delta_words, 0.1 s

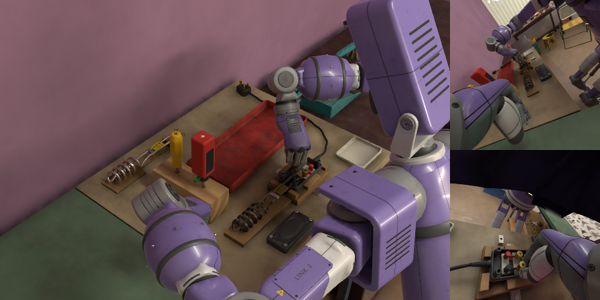R 208 1020 1167, 0 100 -1, 29 -1 -96, 1, tips 13 36 124, 16 60 125, 7 44 64, -10 41 57. L -39 945 829, 0 100 0, -49 0 -87, 0, tips 21 -44 80, 17 -46 124, 6 -44 75, -10 -40 66. Base. Camera 1926, 1 64 77, 100 -2 0

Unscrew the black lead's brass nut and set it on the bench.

R right 2 up 3 away 1 tipaway 0 close 1t505513495i503486495m500501498r500501499 L right 0 tipaway 0t500500499i499499501m500500501r500500501 B500500500
